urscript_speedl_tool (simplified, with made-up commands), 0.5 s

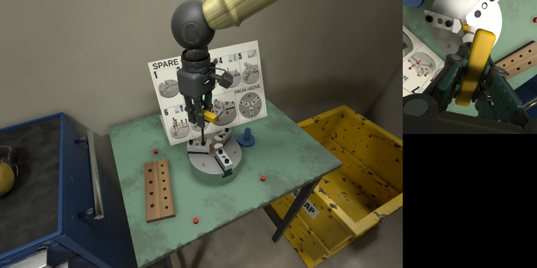R -19 370 430, 1 100 -1, -62 0 -79, 16. Camera 582, -3 71 70, 100 4 0

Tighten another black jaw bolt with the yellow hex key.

speedl(in_tool([0.010, -0.016, 0.001, -0.05, 0.00, 2.06]), a=5)
rq_move(254)
